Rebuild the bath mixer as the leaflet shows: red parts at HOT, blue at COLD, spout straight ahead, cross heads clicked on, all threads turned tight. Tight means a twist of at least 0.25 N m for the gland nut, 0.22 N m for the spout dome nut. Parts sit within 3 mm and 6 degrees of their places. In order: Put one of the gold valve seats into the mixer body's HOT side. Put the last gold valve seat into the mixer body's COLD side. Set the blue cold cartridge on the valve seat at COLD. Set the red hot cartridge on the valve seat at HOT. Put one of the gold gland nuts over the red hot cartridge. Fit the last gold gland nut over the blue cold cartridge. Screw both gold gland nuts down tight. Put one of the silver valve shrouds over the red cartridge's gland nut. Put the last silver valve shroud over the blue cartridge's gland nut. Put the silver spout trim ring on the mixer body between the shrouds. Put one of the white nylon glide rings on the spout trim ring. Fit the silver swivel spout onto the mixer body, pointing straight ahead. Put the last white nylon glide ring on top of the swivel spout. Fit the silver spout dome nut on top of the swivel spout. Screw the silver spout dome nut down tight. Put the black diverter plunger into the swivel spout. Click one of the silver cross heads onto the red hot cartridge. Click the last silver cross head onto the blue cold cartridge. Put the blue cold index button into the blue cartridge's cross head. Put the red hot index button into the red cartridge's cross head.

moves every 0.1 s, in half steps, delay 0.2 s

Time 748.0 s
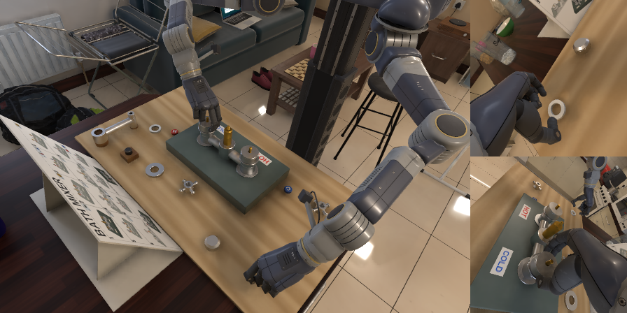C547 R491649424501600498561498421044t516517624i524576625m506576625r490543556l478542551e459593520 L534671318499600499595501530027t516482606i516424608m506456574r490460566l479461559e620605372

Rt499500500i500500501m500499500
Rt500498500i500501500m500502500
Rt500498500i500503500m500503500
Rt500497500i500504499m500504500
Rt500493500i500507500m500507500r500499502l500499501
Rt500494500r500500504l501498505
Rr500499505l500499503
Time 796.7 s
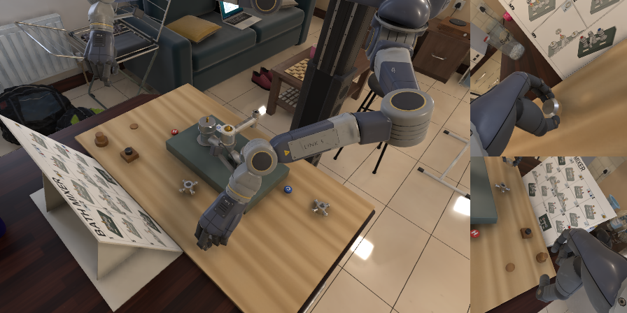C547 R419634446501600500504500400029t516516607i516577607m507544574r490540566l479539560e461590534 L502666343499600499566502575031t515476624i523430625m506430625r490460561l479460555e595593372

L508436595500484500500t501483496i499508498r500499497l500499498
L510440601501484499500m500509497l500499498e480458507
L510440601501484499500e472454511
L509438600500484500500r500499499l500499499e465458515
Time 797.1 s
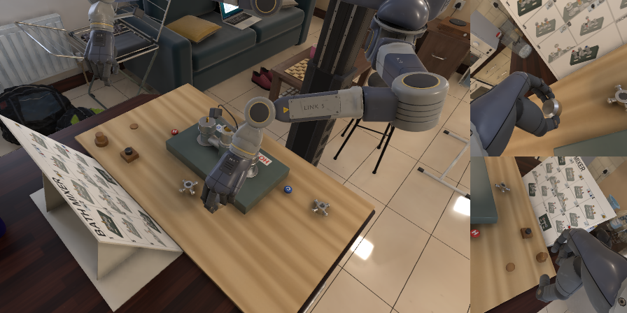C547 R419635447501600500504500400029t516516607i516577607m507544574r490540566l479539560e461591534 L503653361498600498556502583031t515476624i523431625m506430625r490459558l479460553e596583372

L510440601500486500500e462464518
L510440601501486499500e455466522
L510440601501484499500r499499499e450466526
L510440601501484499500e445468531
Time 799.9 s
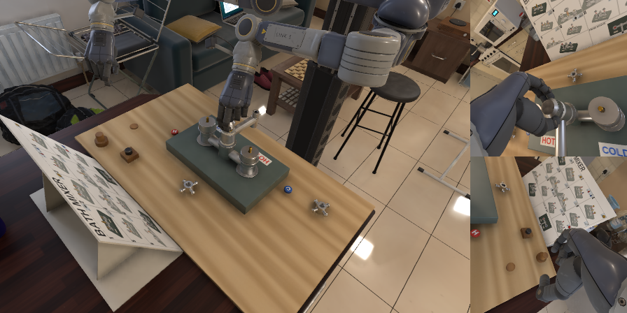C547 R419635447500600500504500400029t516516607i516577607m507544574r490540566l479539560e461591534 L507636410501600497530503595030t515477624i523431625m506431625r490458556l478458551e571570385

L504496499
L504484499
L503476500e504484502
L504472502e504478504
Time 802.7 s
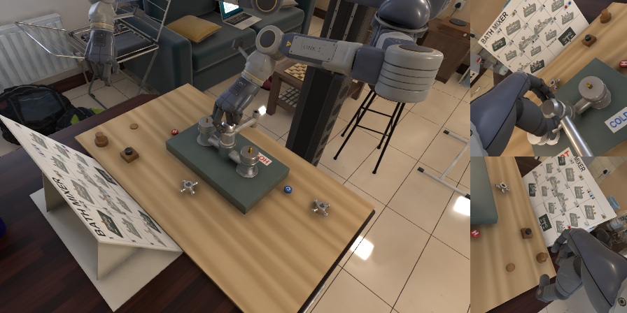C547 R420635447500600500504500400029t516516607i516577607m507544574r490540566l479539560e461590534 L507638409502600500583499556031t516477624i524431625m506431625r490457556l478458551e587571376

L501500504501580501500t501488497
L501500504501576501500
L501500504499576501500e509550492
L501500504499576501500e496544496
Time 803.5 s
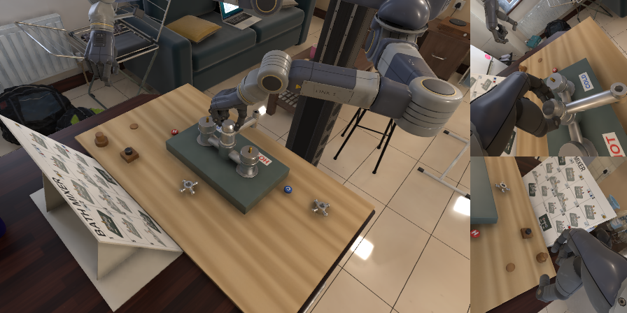C547 R419635447500600500504500400029t516516607i516577607m507544574r490540566l479539560e461591534 L507638409501600499581498442031t516478624i523431625m506432625r490457556l478458551e601585371

L503500506499608499500
L503500506499598499500t498487498e406506533
L503500506500582497500
L504498504499554499500
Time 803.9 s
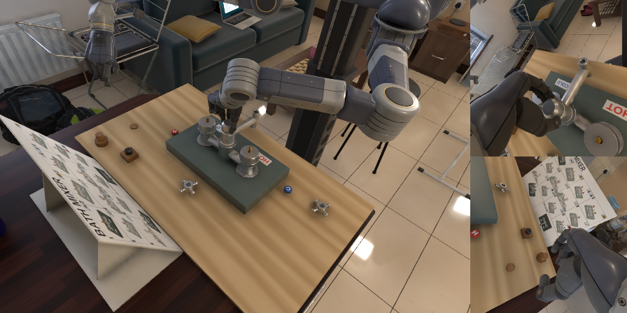C547 R419635446500600500504500400029t516516607i516577607m507544574r490540566l479539560e461591534 L507638410499600498519499402032t517478624i523432625m506432625r490457556l478458551e587593374

L504498504499524499500
hold
hold
L503500506t498491498i500502500m500502499
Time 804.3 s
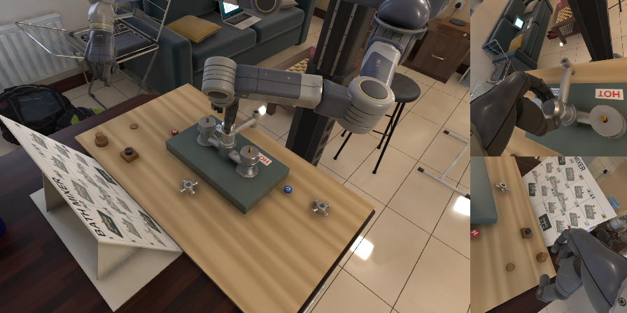C547 R419635446500600500504500400029t516516607i516577607m507544574r490540566l479539560e461590534 L507638410499600499487499401032t517478625i523432625m506432625r490457556l478458551e576593379

Lt499497500i500501500m500501500
Lt500501500i500499500m500499500
Lt500502500i500497500m500497500
Lt500502500i500496500m500496500
Lt500503500i500495500m500494500
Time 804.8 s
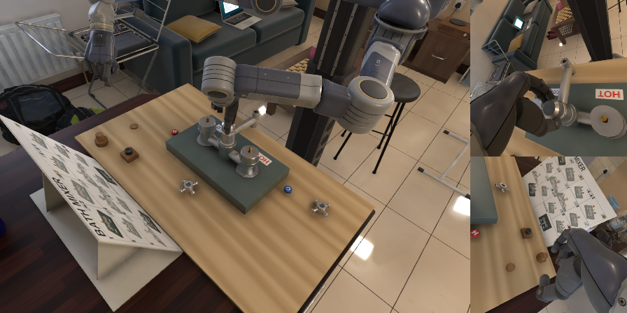C547 R419635447500600500504500400029t516516607i516577607m507544574r490540566l479539560e461590534 L507638410499600499487499401034t517480625i523432625m506432625r490457556l478458551e576593379

Lt499505499i500493500m500492500r500502504l500500503
Lt498504499r500501504l500501504
Lt498501499r500503504l501503504
Lt499499500i500498500r500501505l501502504
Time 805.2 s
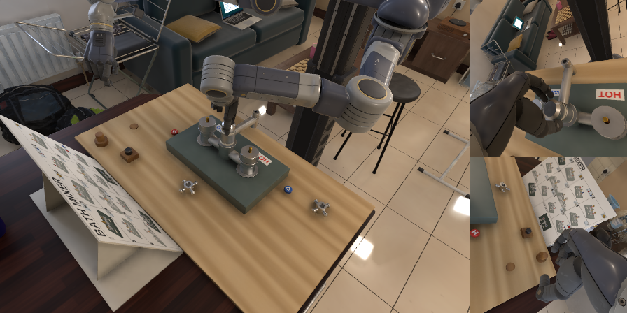C547 R419635447501600500504500400029t516516607i516577607m507544574r490540566l479539560e461590534 L507638410500600498487498401044t517485625i523426625m506425625r490458557l478458552e575593379

L504496499r500501505l500500503e496494501
L504484499r500499503l500500503e496488501
L503474500r500500502e499484501
L503468500e494484503
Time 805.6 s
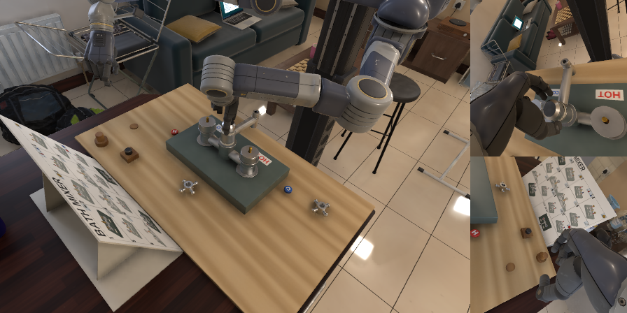C547 R419635447501600500504500400029t516516607i516577607m507544574r490540566l479539560e461590534 L507637410500600498487498401049t515486624i523422625m506422625r490460564l478461557e575592379

L503470500l501500501e493488504
L504482502r500500501e497492503
hold
hold
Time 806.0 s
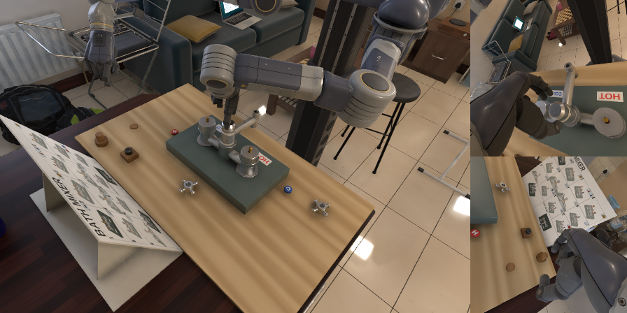C547 R419635447501600500504500400029t516516607i516577607m507544574r490540566l479539560e461590534 L507631410500600498487498401049t515486624i523421625m506422625r490460565l478461559e575589379

hold
Rt500499501i500502503m500500501 L503498500
Rt501495509i500508512m499501514
Rt502486516i503518517m498511535
Rt500477515i504523513m499542547
Rt497478507i506515506m500555535
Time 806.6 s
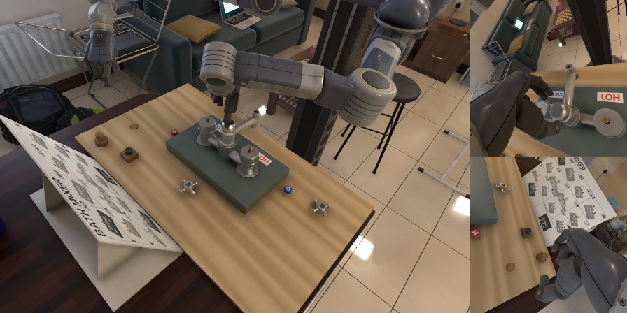C547 R419635447501600500504500400032t517515609i516581612m506543578r490540566l479539560e461590534 L507631410500600498487498401049t515486624i523421625m506422625r490460566l479461560e575588379

Rt499486500i505505500m502549515
Rt499494499i504503499m501527502
hold
Rt499499500
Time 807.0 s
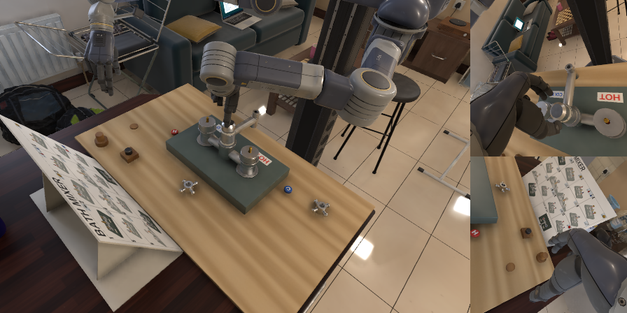C547 R419635447501600500504500400093t516490624i522602625m506595626r490540566l479539560e461590534 L507631410500600498487498401049t515486624i523421625m506422625r490460566l479461560e575588379

Rt499501500i500499500
R517496495499494501500t500509501i500487501m500491499 L504486499504496502500
R535494488499484501500t500513501i500484501m500488499 L504468499508490503500
R561492478500470500500t500514501i500486500m500489500 L523472501515478508500
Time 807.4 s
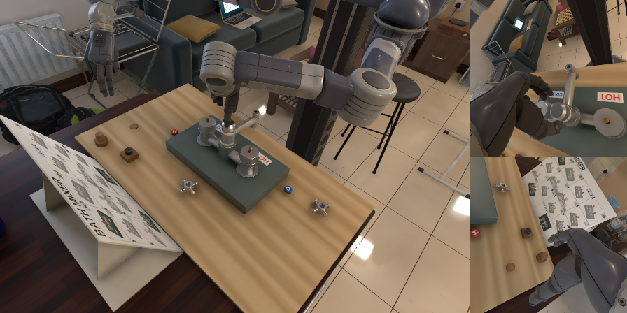C547 R419635447500600500505500400096t515488623i524604624m506606626r490540566l479539560e461590534 L507631410500600498487498401049t515486624i523421625m506422625r490460566l479461560e575588379

R585490466500456500500i500488500m500487500e493500471 L548494508525462513500e597542461
R603490459500448500500i500488500m500487500e493500466 L570518512533452516500e639568461
R613488455500444500500t500503498i500494500m500488500e492502456 L580530514539448519500e660592480
R616486455500442500500t500509499i500495500m500495500e493502447 L584538519540446521500e672610509
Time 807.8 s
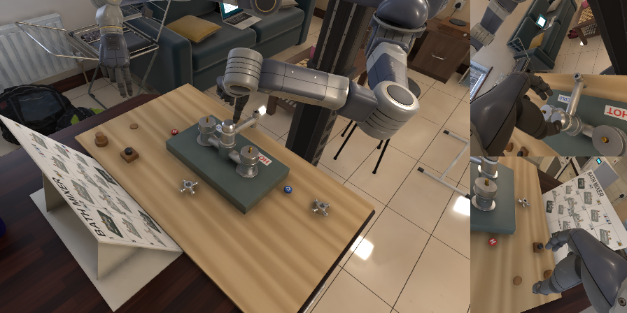C547 R433633441500600499531499405067t515504625i524585625m506589625r490540566l479539560e461591532 L513627412492599512508513401049t515486624i523421625m506422625r490460566l479461560e587592374

R614488457500442500500t500512500m500495500e495500437 L587542524540446521500e677620545
R608488459499444499500t500504500i500497500m500497500e497500430 L581542524539448519500e666618580
R601488460499448499500t501516499i499490499m500489498r500501498l500500498e500500428 L571538522536450516500e644608607
R600490461501448499500t500503500i500498500m500498500r500501500l500500499e503498422 L564540518533454516500e622596630
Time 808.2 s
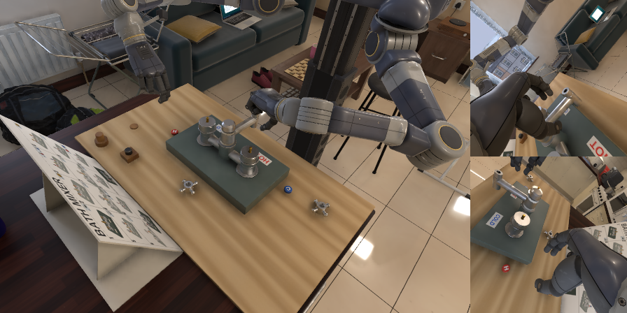C547 R458631430500600499568500427050t515513624i524578625m506580625r490540566l479539560e459591522 L530636416469589532542544420049t515486624i523421625m506422625r490460566l479461560e624614375

R604490460501446499500t501517497i500493499m500493498r500500498l500500498e510496413 L559546517530458516500e601580646
R609488456499444499500t499496500i501505500m500504501r500500501l500500501e516494405 L545546514525464513500e577548630
R611490456499442499500e525494399 L525544507518476508500e545520583
R607490458499442499500i500506501e534494397 L510536502510486505500e519508542
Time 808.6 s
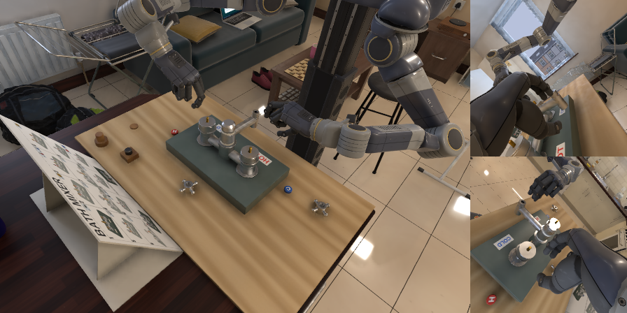C547 R481629421501600500592499461032t516525623i523571625m506573624r490540565l479539558e460590505 L542645420446575538557566451049t515486624i523421625m506422625r490460566l479461560e653636403

R594494461500444500500t500496501e542494400 L501518499504494502500e503506516
R575498470500452500500e543496416 L500504500
R549508483500470500500e530502449
R526514496499486499500e514506477
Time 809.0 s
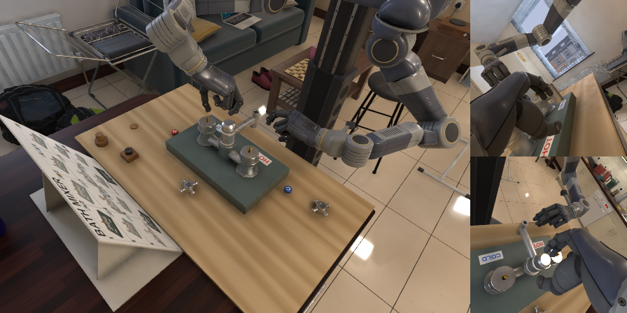C547 R503627411502600500600498503045t515517624i524578626m506577625r490541566l478539559e467589483 L544650420440570538559571462049t515486624i523421625m506422625r490460566l479461560e659639416

R510508502
hold
hold
R500500503
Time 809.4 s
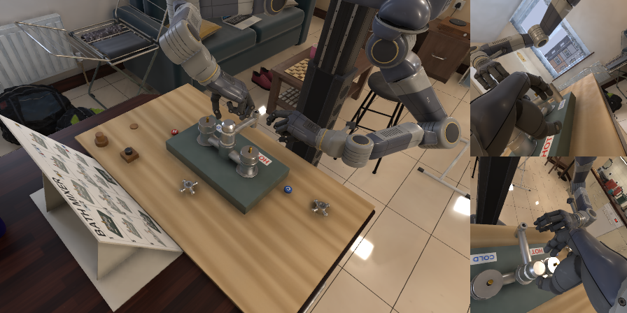C547 R508629409502600500599498514046t515516625i524578626m506577625r490541566l478539559e471589476 L544650420440570538559571462049t515486624i523421625m506422625r490460566l479461560e659639416

hold
hold
R498500504
R497500505 L498500504
hold
